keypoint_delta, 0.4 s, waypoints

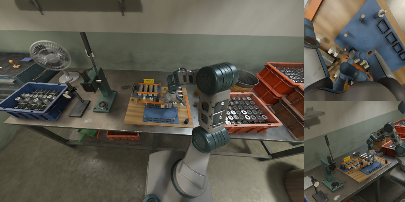R 138 656 502, -1 100 1, -100 -1 8, 84, tips 0 -126 136, 14 0 157, 0 -24 99, -14 0 157. Base. Head 4 50. Camera 1543, 0 77 64, 100 0 0

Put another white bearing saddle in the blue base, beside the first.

R500509500495500501504500500t500500500i486500492m500500501r514500492
